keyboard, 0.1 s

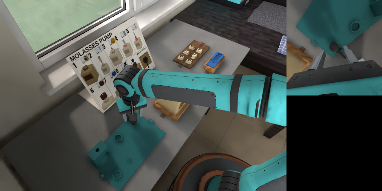R -46 652 389, 0 100 0, -94 0 -35, 58. Camera 725, 0 79 61, 100 0 0

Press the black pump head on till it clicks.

> f5 w1
